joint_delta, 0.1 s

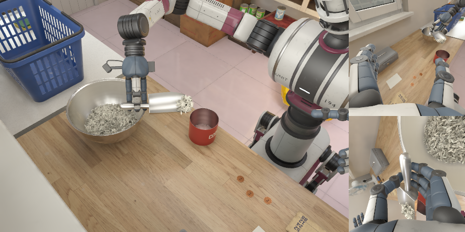R joints 140 68 65 96 122 59 -32, 640 -324 171, 44 50 -74, -43 -61 -67, 9, tips 0 -14 144, 23 14 146, 0 12 147, -23 12 146. L joints 147 78 87 140 90 41 -64, 484 148 325, 69 -66 -29, -72 -67 -18, 126, tips 0 76 145, 23 -74 147, 0 -74 147, -23 -74 147. Torso joints 143. Camera 981 172 800, -47 -46 -75, -71 70 1

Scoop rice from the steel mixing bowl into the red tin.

R473467518488552517422491t500524488i500488495m500484493r500484493 L506515498493500519492500
